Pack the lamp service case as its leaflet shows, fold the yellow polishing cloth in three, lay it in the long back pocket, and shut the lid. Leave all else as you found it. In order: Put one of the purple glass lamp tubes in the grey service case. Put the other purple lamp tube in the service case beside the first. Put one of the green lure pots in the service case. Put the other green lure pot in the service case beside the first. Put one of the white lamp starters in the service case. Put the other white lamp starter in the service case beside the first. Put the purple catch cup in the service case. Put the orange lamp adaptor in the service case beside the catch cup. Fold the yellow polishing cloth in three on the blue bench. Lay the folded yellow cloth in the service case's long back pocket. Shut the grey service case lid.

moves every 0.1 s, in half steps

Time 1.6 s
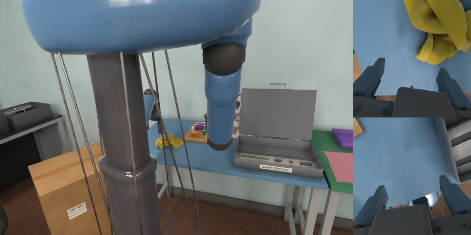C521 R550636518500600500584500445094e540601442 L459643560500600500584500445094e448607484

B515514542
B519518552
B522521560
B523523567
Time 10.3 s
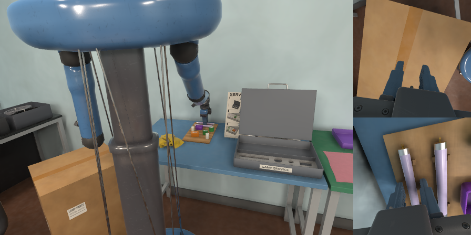C521 R549663628506598516467517407028e526582544 L366644563489595529569528434030e403610474

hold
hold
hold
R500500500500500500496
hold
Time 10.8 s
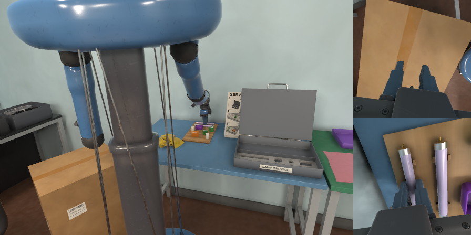C521 R549663629506599516467517407015e526582545 L366644563489595529569528434030e403610474

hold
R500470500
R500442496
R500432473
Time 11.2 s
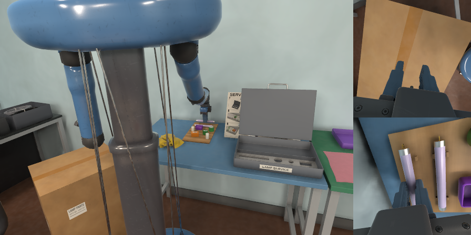C521 R549656628506598516467517407015e526585542 L366644563489595529569528434030e403610474

R501436446498500501500
R503460419496500500504
R505486400496500500500
R506500393495500503500
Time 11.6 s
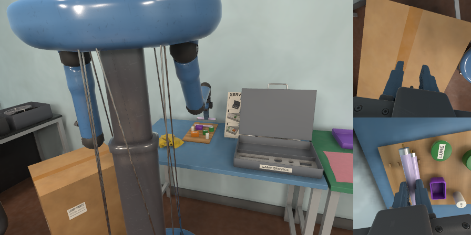C521 R549647612506599515467516407015e524597527 L366644563489595529569528434030e403610474

R506502393495500503500
R512502392495500503500
R517504392494500501500
R525502395494500501500
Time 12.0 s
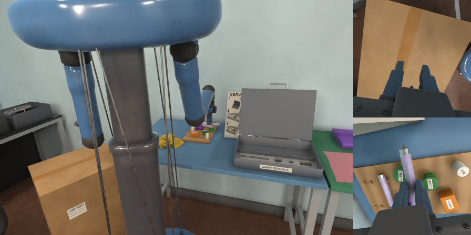C521 R552647588504599512467513406015e521605508 L366644563489595529569528434030e403610474

R533502398
R541502400495500503500
R546502402
R549502403496500500500
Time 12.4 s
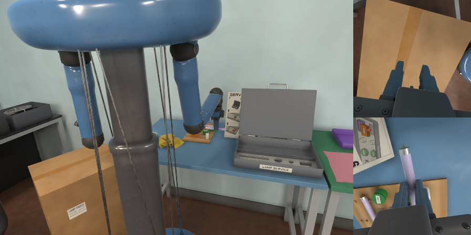C521 R560648566503600509467510406015e518608494 L366644563489595529569528434030e403610474

R547502404494500501500
R547502404494500501500
R550502405496500500500
R547502404494500501500
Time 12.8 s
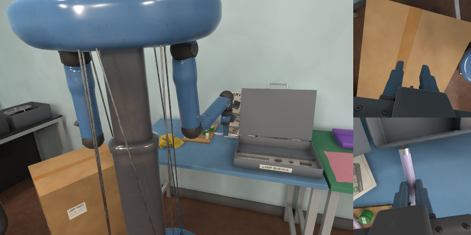C521 R571648545502600506467507406015e515609486 L366644563489595529569528434030e403610474

R547500404
R549500403496500500500
R549502403495500503500
R546502407495500503500
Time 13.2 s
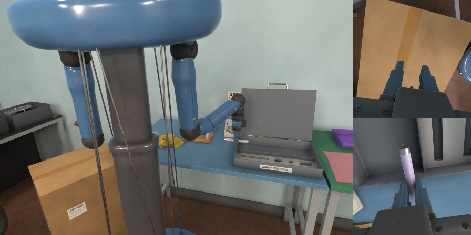C521 R581648524501600503467503406015e514610483 L366644563489595529569528434030e403610474

R544502412496500500500
R537502429496500500500
R527500449496500500500
R516500472
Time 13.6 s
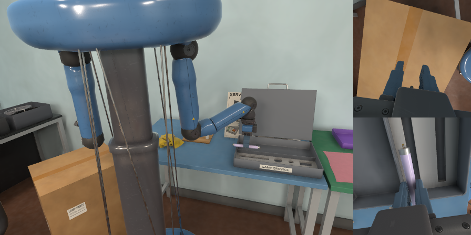C521 R589648508500600501467501406015e515609483 L366644563489595529569528434030e403610474

hold
hold
hold
R522502491
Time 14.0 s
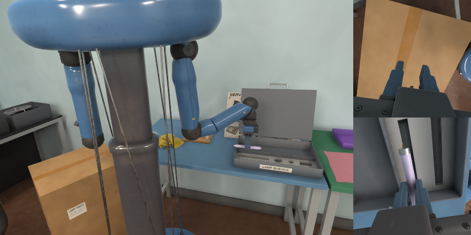C521 R589648507500600500467500406015e515609483 L366644563489595529569528434030e403610474

R541508483500502500500
R539530484
R528550489
R515548495
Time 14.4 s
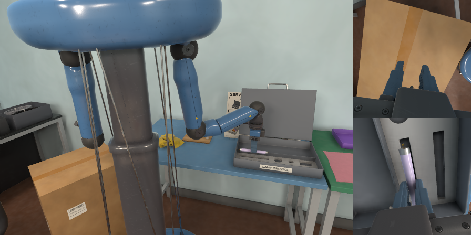C521 R597655504500600500466500406015e521609484 L366644563489595529569528434030e403610474

R504536500
R498528501
R497522499
R499512498
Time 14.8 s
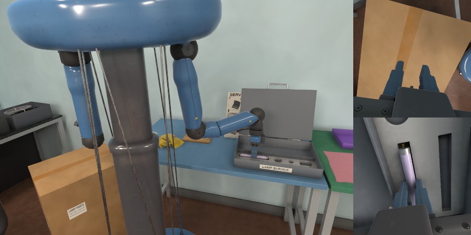C521 R598662504500600500466500406015e520609484 L366644563489595529569528434030e403610474

hold
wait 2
R500498500500500500510
R500498500500500500508
hold
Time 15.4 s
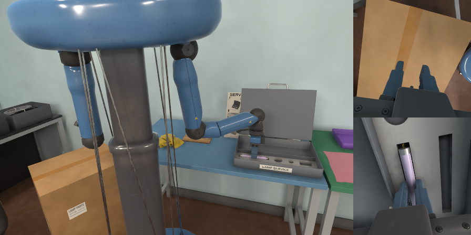C521 R598662504500600500466500406015e520609484 L366644563489595529569528434030e403610474

R500500500
hold
hold
hold
hold
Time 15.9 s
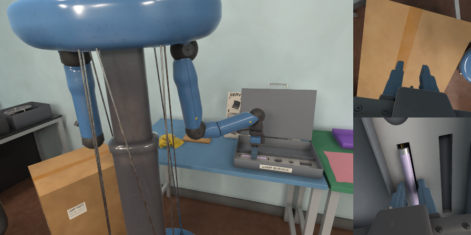C521 R598662504500600500466500406023e520609484 L366644563489595529569528434030e403610474

R500472500
R497442504500500500511
R486434522
R473442544
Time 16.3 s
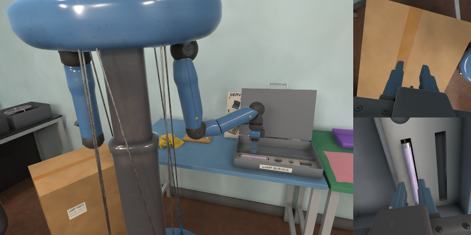C521 R596652506501600500466500406023e520609484 L366644563489595529569528434030e403610474

R459464567
R451490582
R445502589
R443502590
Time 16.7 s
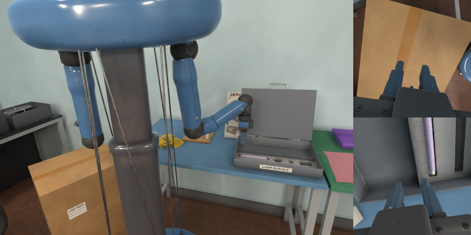C521 R586648523501600500466500406034e518609485 L366644563489595529569528434030e403610474

R445500589
R445500589
R445502589
R446502590
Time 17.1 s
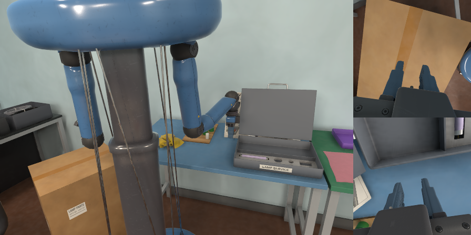C521 R573648542501600499466500406034e518609489 L366644563489595529569528434030e403610474

R449502591
R449500593
R451500592501502502500
R451500592
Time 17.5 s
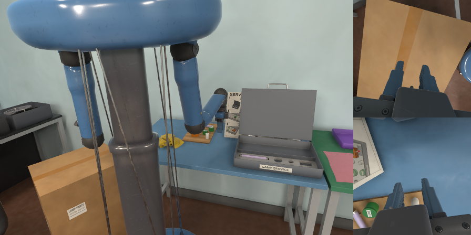C521 R562648563500600499466499406034e520608497 L366644563489595529569528434030e403610474

R452500594
R455500595
R457500596
R461500599
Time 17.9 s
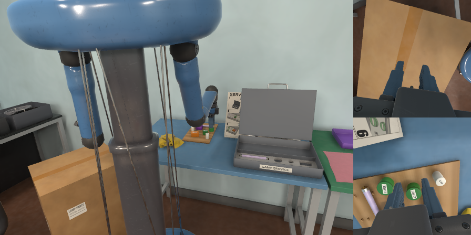C521 R552648584500600499466499406034e522604511 L366644563489595529569528434030e403610474

R465498599
R470498599
R474500597
R475498592
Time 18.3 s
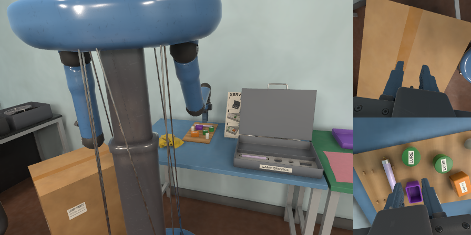C521 R545648606500600499466499406034e524595529 L366644563489595529569528434030e403610474

R480498574
R488498553
R495498527
hold
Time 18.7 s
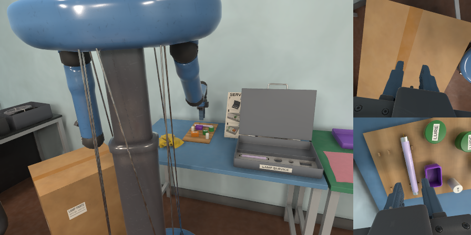C521 R541648618500600499466499406034e524587540 L366645563489595529569528434030e403610474

hold
hold
R507522497502500499489
R514544493
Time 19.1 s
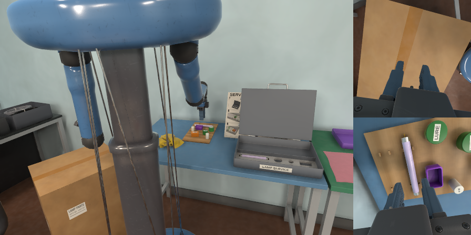C521 R542650618500600500466500406034e524587540 L366644563489595529569528434030e403610474

R514550491
R511544495
R505540497
R500534500
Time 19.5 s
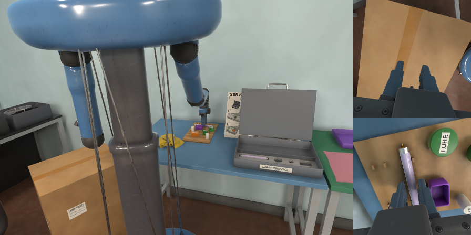C521 R544661617500600500466500406023e525587540 L366644563489595529569528434030e403610474

R500520500
hold
R500498500
R499498498500500500489
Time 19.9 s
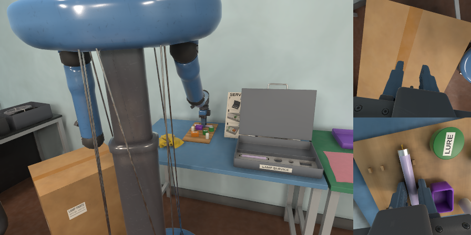C521 R544663617500600500466500406023e525586541 L366644563489595529569528434030e403610474

hold
hold
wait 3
R500500500500500500496
hold
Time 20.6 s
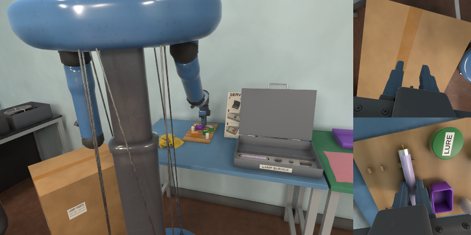C521 R544663616500600500466500406015e525586541 L366644563489595529569528434030e403610474

hold
R500470500
R501442497
R505432473
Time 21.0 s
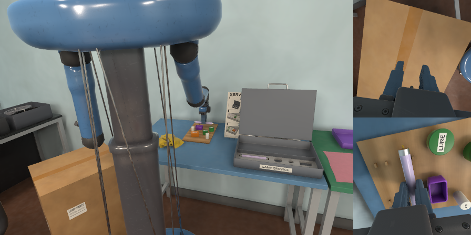C521 R545655616500600501466501406015e525588539 L366644563489595529569528434030e403610474

R510436446
R515462420
R519488402
R522500394498498501500
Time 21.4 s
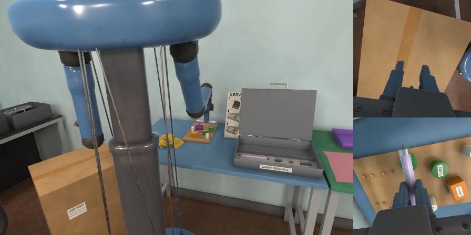C521 R548648597500600501466501406015e524598524 L366644563489595529569528434030e403610474

R525502395
R527502396
R529502395
R534502395
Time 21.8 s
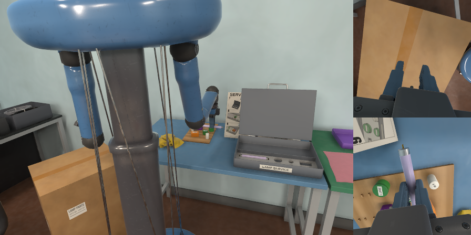C521 R554648574500600501466501406015e521606505 L366644563489595529569528434030e403610474

R537502398
R535502399
R535504399
R536502400
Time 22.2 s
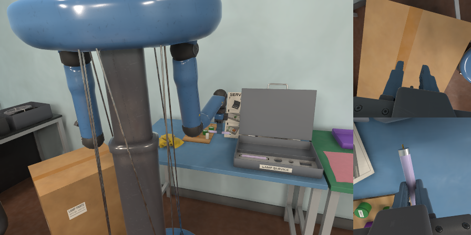C521 R562648552500600501466501406015e517609491 L366644563489595529569528434030e403610474

R536502400
R538502399
R537502398
R537502398
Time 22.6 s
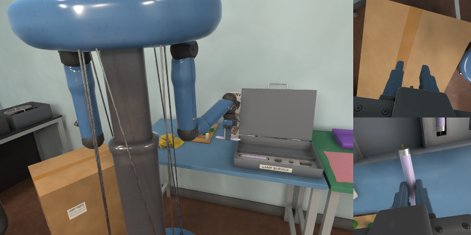C521 R570648530500600501466501406015e511610482 L366644563489595529569528434030e403610474

R537502398
R538502399
R536502400
R537502402
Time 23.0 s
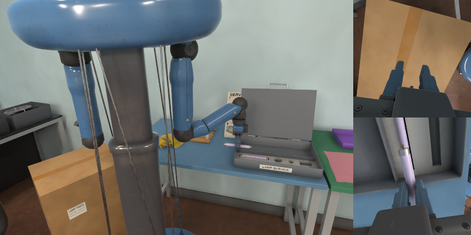C521 R578649508500600501466501406015e506609480 L366644563489595529569528434030e403610474

R534502406
R528502424
R520502446
R512500470
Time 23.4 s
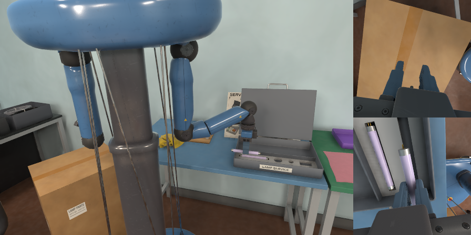C521 R584649493500600501466501406015e507609481 L366644563489595529569528434030e403610474

hold
hold
hold
R523502493
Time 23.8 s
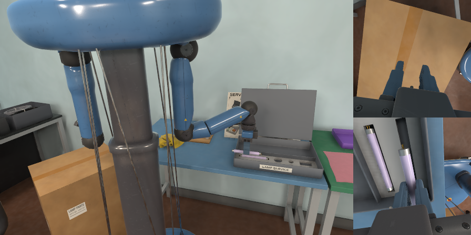C521 R584649492500600500467500406015e507609481 L366644563489595529569528434030e403610474

R542508486
R542528486
R531548490
R515548495
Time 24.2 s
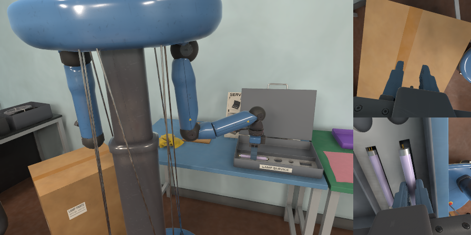C521 R593657490500600500466500406015e514610482 L366644563489595529569528434030e403610474

R504538498
R498528501
R498520501
R500512500
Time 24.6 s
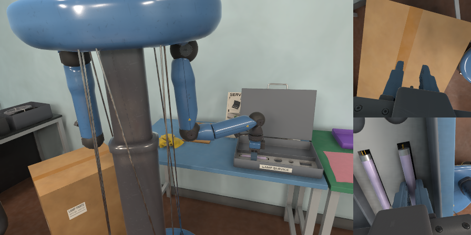C521 R592662490500600500466500406015e513610482 L366644563489595529569528434030e403610474

hold
hold
R500500500500500500510
R500500500500500500508
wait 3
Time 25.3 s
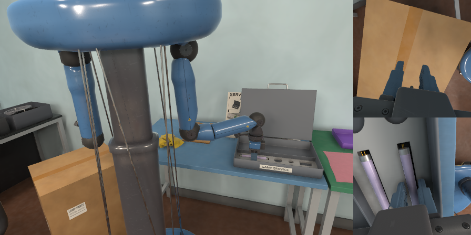C521 R592663490500600500466500406023e513610482 L366644563489595529569528434030e403610474

hold
hold
hold
hold
hold
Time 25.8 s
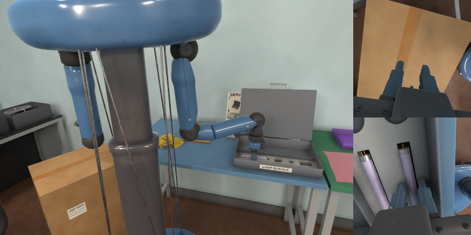C521 R592663490500600500466500406023e513610482 L366644563489595529569528434030e403610474

R500470500
R499442503500498500531
R489434523500490500500
R478442546500482500500
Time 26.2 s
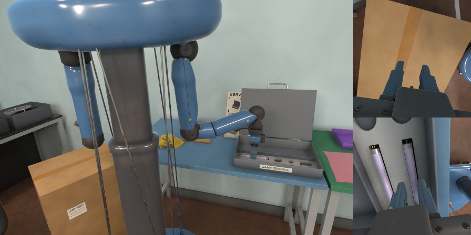C521 R592652492500600500470500405023e514610482 L366644563489595529569528434030e403610474

R466466567501472502500
R459490582501466502500
R459500584500464500500
R459502584500464500500
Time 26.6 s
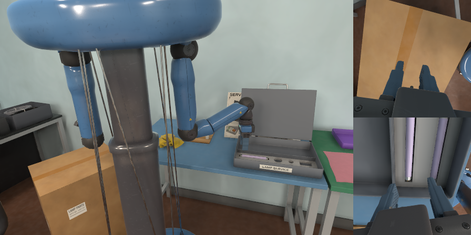C521 R583648509500600500493500400054e511610482 L366644563489595529569528434030e403610474

R459502584501462502500
R459500584501462502500
R459500584502464499500
R459502586502464499500
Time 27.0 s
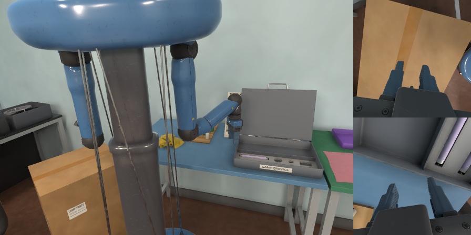C521 R574648528501600500522499402054e511610482 L366644563489595529569528434030e403610474

R459502586501464502500
R458502587501464502500
R460502588501462502500
R461500590503462501500
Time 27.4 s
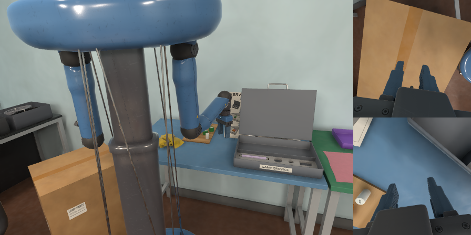C521 R565648547500600499548499413054e515609487 L366644563489595529569528434030e403610474

R461500590503464501500
R463500589500464500500
R466500590500464500500
R470500590501464502500
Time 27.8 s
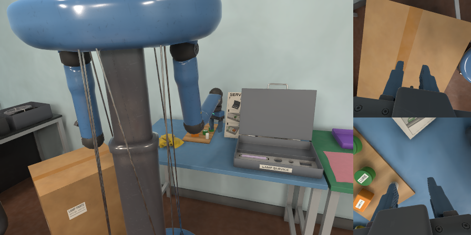C521 R556649567500600499571499429054e519608498 L366644563489595529569528434030e403610474

R476502589503462501500
R485502589503462501500
R500502587500464500500
R511504583500468500500
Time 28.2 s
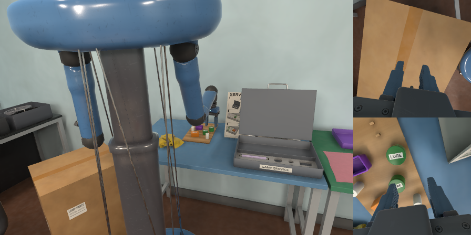C521 R553649587500600499588500453054e523603514 L366644563489595529569528434030e403610474

R515504568503474501500
R512502548503480501500
R507500523
hold
